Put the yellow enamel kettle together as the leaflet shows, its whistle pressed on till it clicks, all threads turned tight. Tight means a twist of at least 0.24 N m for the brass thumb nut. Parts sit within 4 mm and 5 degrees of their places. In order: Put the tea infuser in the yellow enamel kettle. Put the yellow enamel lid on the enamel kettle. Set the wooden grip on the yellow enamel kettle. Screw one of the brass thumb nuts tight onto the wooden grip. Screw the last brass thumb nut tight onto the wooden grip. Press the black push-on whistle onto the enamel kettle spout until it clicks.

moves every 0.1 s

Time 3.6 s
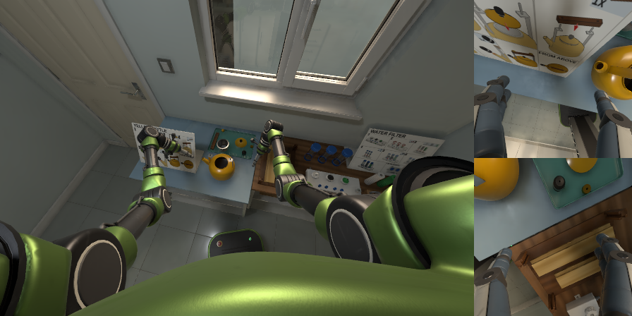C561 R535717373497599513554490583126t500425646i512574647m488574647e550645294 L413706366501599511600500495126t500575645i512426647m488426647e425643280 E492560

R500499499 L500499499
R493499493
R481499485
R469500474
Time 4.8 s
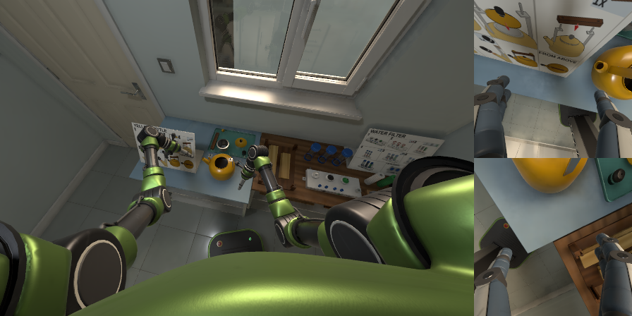C561 R513717333497599514554490583126t500425646i512574647m488574647e549656260 L413706367501599511600500495126t500575645i512426647m488426647e425642281 E492560

R511500443 L501499499
R514500451
R513500463
R510500477
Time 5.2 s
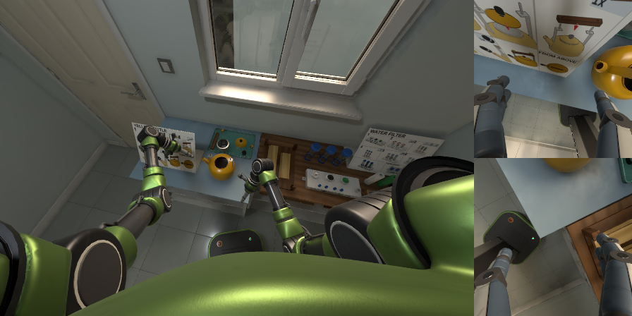C561 R517717317497599514554490583126t500425646i512574647m488574647e554657243 L413706367501599511600500495126t500575645i512426647m488426647e425642281 E492560

R505500489
R502500496
hold
hold
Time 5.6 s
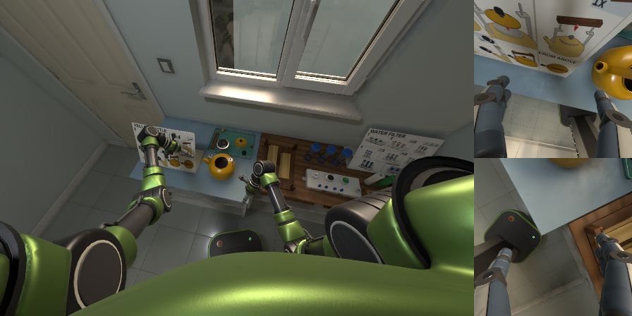C561 R518717315497599513554490583126t500425646i512574647m488574647e555657240 L413706367501599511600500495126t500575645i512426647m488426647e425642281 E492560

hold
hold
hold
R501499498
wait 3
B501501501
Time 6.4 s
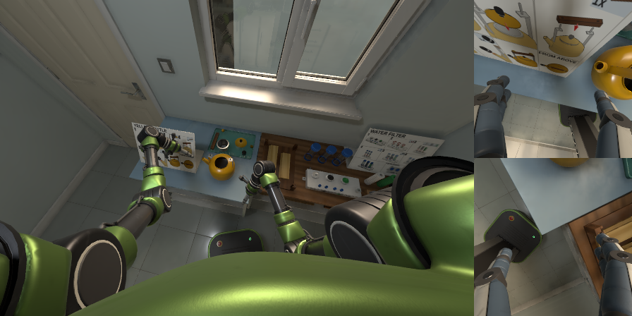C561 R518717315497599513554491583126t500425646i512574647m488574647e555657240 L413706367501599511600500495126t500575645i512426647m488426647e425642281 E492560

B504505510
B509514524
B514523539
B518531551
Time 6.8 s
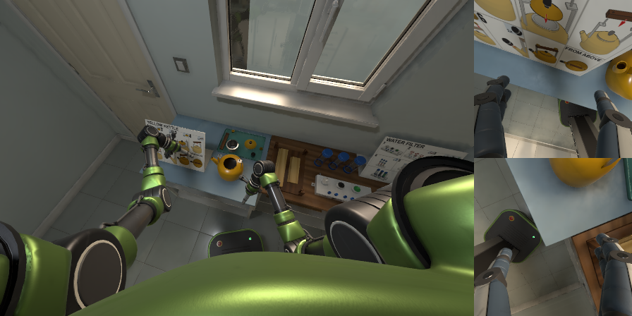C561 R517717316496599513554491583126t500425646i512574647m488574647e551657241 L411705367500599511600501495126t500575645i512426647m488426647e422642282 E492560

B522537561
B524541567
B524542570
B522540567
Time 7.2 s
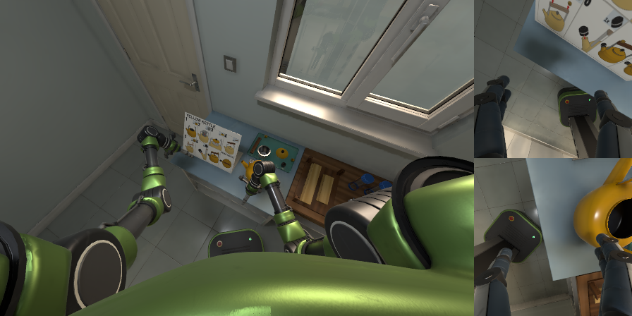C561 R519717314497599513554491583126t500425646i512574647m488574647e558656236 L413706366501599510600500495126t500575645i512426647m488426647e430642280 E492560

B520536561
B517530551
B514522538
B509513523
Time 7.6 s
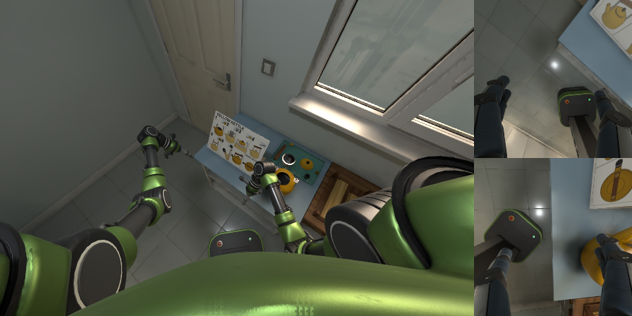C561 R520716315498599513554490583126t500425646i512574647m488574647e558656238 L414706366501599511600499495126t500575645i512426647m488426647e429643280 E492560

B504505510
B507502511
B517505524
B527510540
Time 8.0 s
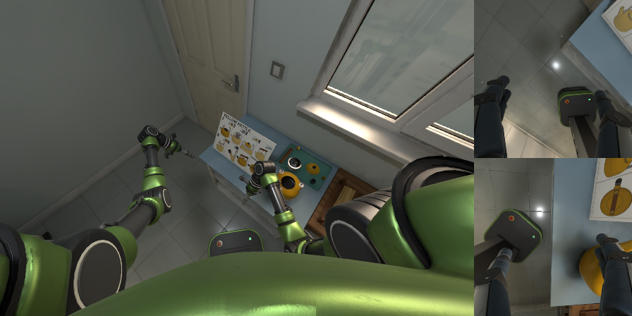C560 R517716316496599514555490583126t500425646i512574647m488574647e553657240 L412705368500599511600501495126t500575645i512426647m488426647e424643283 E492560

B535514553
B542517562
B546519567
B546519568
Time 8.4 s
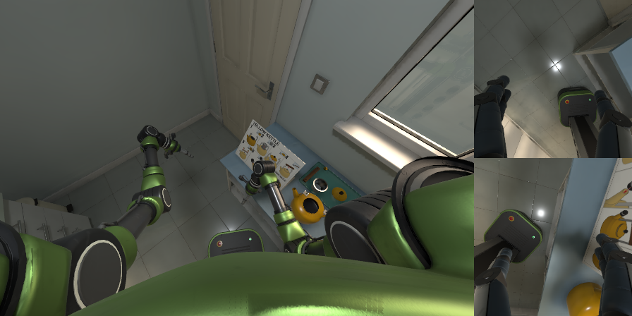C561 R518717315497599513554491583126t500425646i512574647m488574647e557656235 L413706366501599510600500495126t500575645i512426647m488426647e428642279 E492560

B543518566
B538516560
B532513549
B524509536
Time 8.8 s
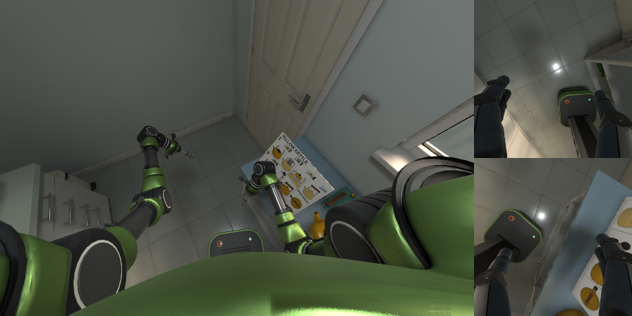C561 R519716314497599513554490583126t500425646i512574647m488574647e557656236 L413706366501599511600500495126t500575645i512426647m488426647e427643279 E492560

B514505522
hold
hold
hold
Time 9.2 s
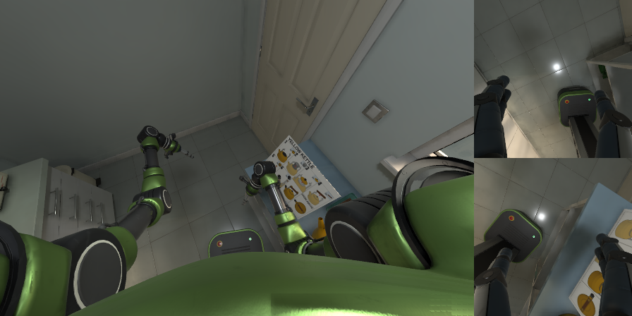C561 R519716314497599513554490583126t500425646i512574647m488574647e555656239 L413706366501599511600500495126t500575645i512426647m488426647e425643280 E492560

hold
hold
hold
hold
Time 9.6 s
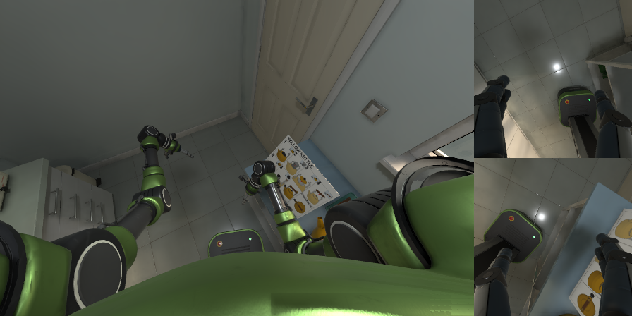C561 R518717315497599513554491583126t500425646i512574647m488574647e555657240 L413706367501599511600500495126t500575645i512426647m488426647e425642281 E492560

hold
hold
hold
E489500
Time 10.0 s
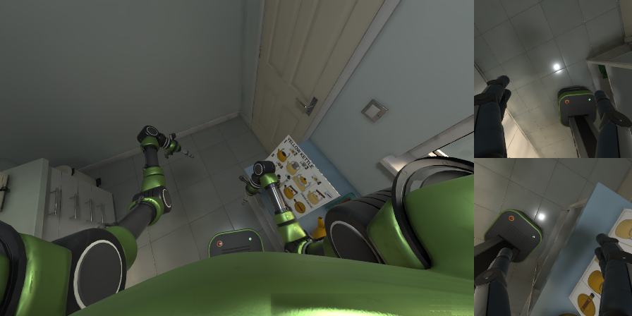C561 R518716315497599513554490583126t500425646i512574647m488574647e555657240 L413706367501599511600500495126t500575645i512426647m488426647e425643281 E492560

E466498
E435497
E404495
E378494
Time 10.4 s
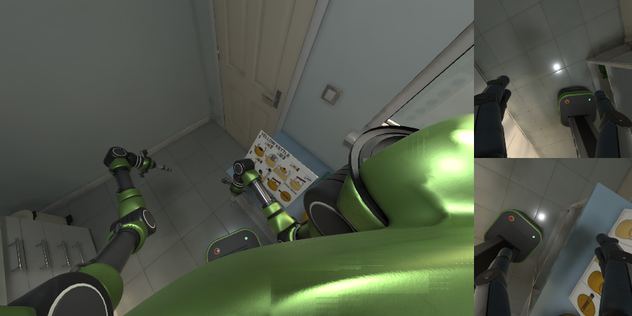C560 R498717317494599512534491594126t500425646i512574647m488574647e551657252 L384706343498599510598500518126t500575645i512426647m488426647e415643262 E479560

E359493
E350493
E350493
E362494
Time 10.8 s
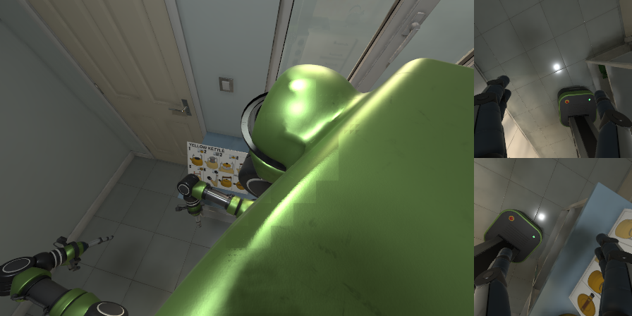C558 R441717295488599505464490593126t500425646i512574647m488574647e523657280 L337707239492599507562500578126t500575645i512426647m488426647e414643199 E438558

E382495
E411496
E445497
hold
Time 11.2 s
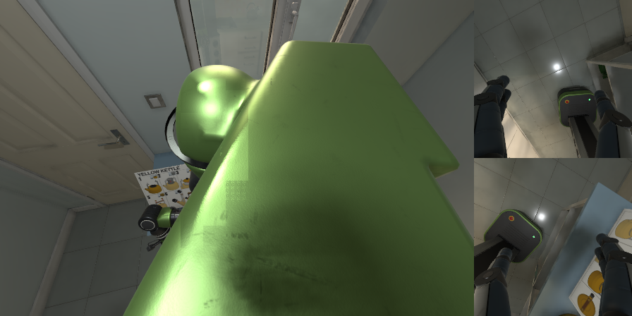C557 R421718269487599500433490573126t500425646i512574647m488574647e503658285 L345707179490599503529500596126t500575645i512426647m488426647e431644170 E416557

hold
hold
hold
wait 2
R502494507500505500500t500502500i500498500m500498500
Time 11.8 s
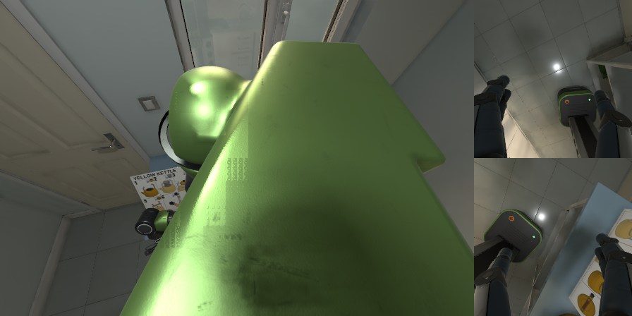C557 R420718267487599500431490572126t500425646i512574647m488574647e502658286 L346707176490599503527500596126t500575645i512426647m488426647e432644168 E415557

R503488513499511500500t500511500i500489500m500489500
R504482520499517500500t500508503i500494502m500494502
R505479524499520499500t500501499i500499499m500499499
R506477527499521499500t500502499i500497499m500497499
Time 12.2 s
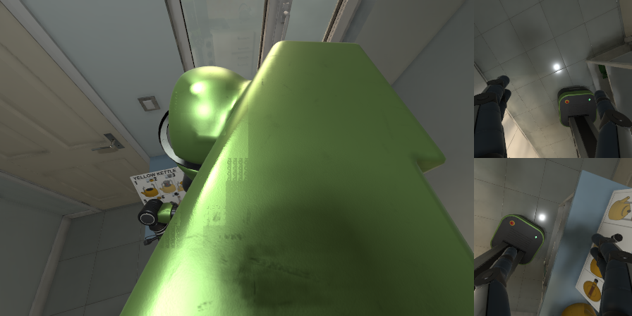C557 R421713273487599501445492583117t500433647i512567648m488567648e505658285 L346707176490599503527500596126t500575645i512426647m488426647e432644168 E415557

R505476527499522499500t500501498i500498499m500498499
R505476527499522500500t500503499i500497499m500497499
R506476527499522499500t500508502i500494501m500494501
R506476527499522499500t500521503i500484502m500484502
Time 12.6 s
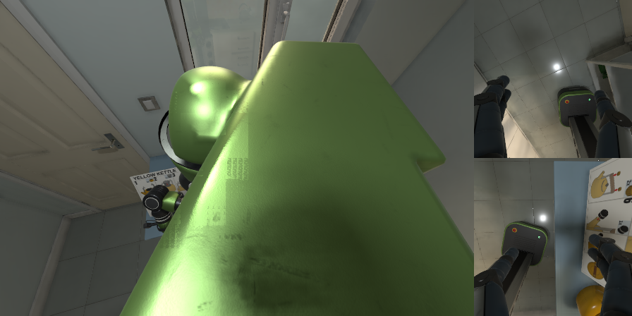C557 R423704283489599503470494595110t500436646i512563647m488563647e508657282 L346707176490599503527500596126t500575645i512426647m488426647e432644168 E415557

R505476527499523499500t500500499i500501500m500501500
R505477527499523500500t500494498i500505499m500505499
R506477528499522500500
R506476527499522499500i500503499m500503499
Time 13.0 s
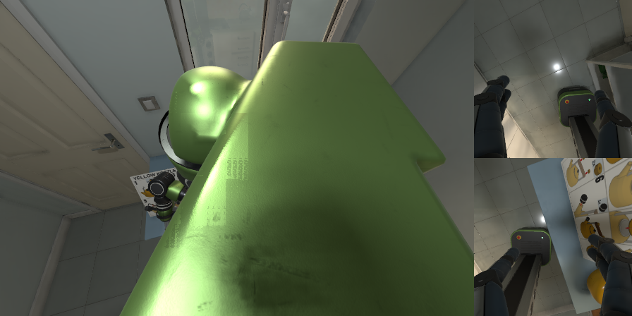C557 R424694294491599504501496600108t500437646i512562647m488562647e509657279 L346707176490599503527500596126t500575645i512426647m488426647e432644168 E415557

R506476527499522499500
R505476527499522499500
R506477528499522499500
R508479530499523499500
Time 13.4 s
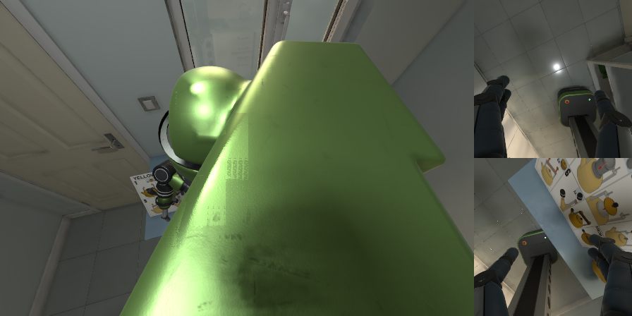C557 R426687303493600504525498597109t500436645i512563647m488563647e506657277 L346707176490599503527500596126t500575645i512426647m488426647e432644168 E415557

R511483533499523499500
R515489537499522499500
R519493540499522499500
R522497543499522499500
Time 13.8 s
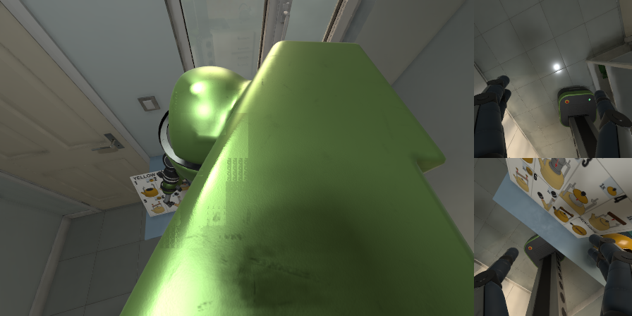C557 R431682315495600504551499586109t500436645i512563647m488563647e503657275 L346707176490599503527500596126t500575645i512426647m488426647e432644168 E415557

R523499545500522499500
R524500545500522499500
R524500545500522499500
R524500545499523499500
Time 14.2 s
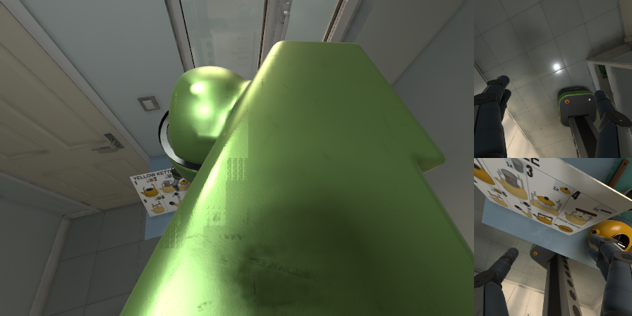C557 R440682334497600503575500566109t500436645i512563647m488563647e499658275 L346707176490599503527500596126t500575645i512426647m488426647e432644168 E415557

R524500546499523499500
R524500546499522499500
R524500546499522499500
R524499546500522499500
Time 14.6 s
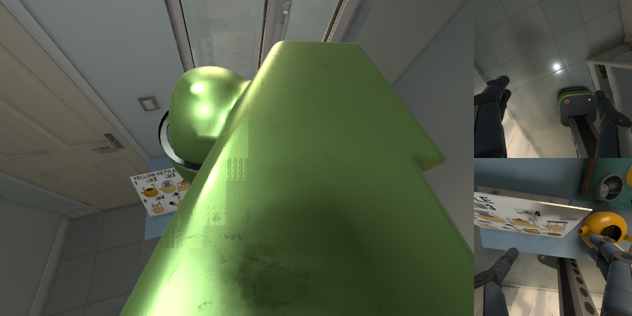C557 R448682350499600502591501542109t500436645i512563647m488563647e494658281 L346707176490599503527500596126t500575645i512426647m488426647e432644168 E415557

R524500545500522499500
R525502544499521498500
R526505544499520499500
R529513542500516499500
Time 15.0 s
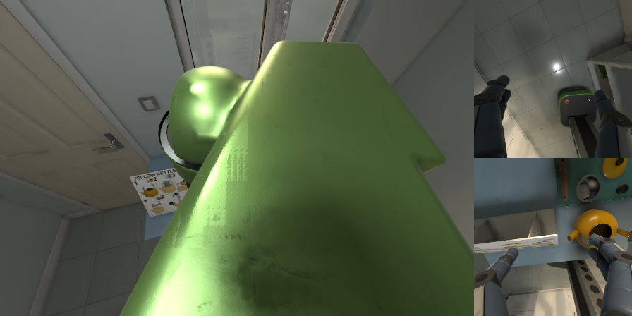C557 R457683366500600500598500517109t500436645i512563647m488563647e491658289 L346707176490599503527500596126t500575645i512426647m488426647e432644168 E415557

R531520541500511499500
R534529538501506499500
R536534538501503499500
R537537536501502500500
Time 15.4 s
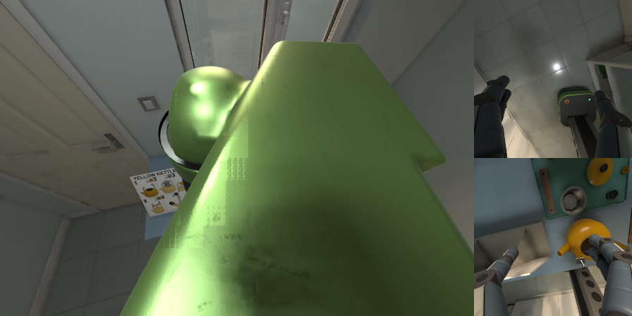C557 R469694380501600500600499509109t500436645i512563647m488563647e491658297 L346707176490599503527500596126t500575645i512426647m488426647e432644168 E415557

R537538537501502500500
R537538536
R536538535501501499500
R531538529500501499500
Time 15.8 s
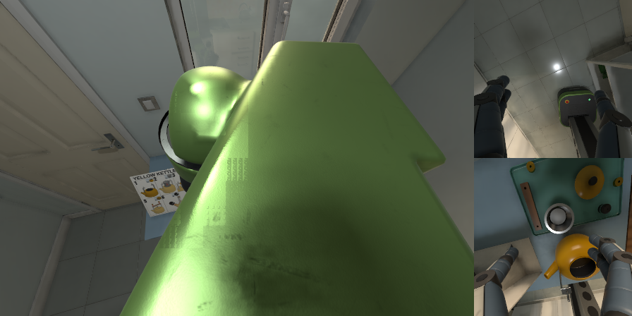C557 R482708393501600500600499507109t500436645i512563647m488563647e493656307 L346707176490599503527500596126t500575645i512426647m488426647e432644168 E415557

R525537523
R516531514501501500500
R508523507
R503514502
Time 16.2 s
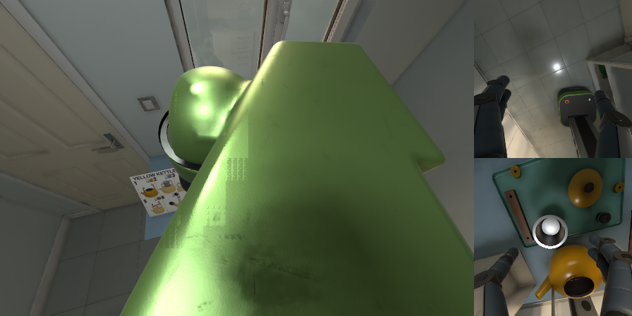C557 R487718398501600500600499506109t500436645i512563647m488563647e495653314 L346707176490599503527500596126t500575645i512426647m488426647e432644168 E415557

hold
R501502499
hold
hold
R501499499
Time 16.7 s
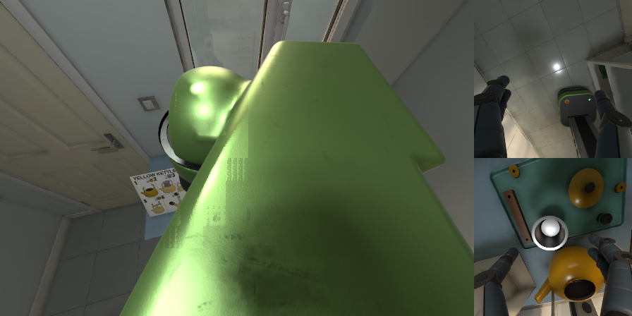C557 R487720399501600500600499506109t500436645i512563647m488563647e495653315 L346707176490599503527500596126t500575645i512426647m488426647e432644168 E415557

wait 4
R500499498
hold
hold
hold
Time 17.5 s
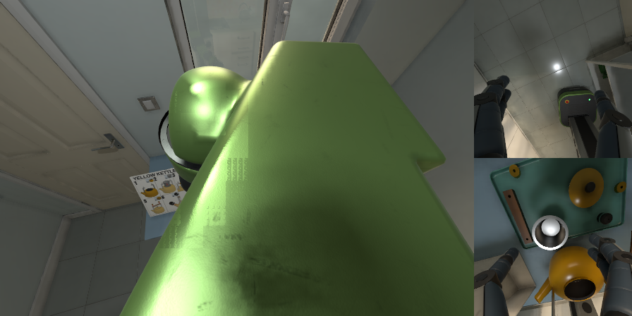C557 R487720398501600500600499506109t500436645i512563647m488563647e495653314 L346707176490599503527500596126t500575645i512426647m488426647e432644168 E415557

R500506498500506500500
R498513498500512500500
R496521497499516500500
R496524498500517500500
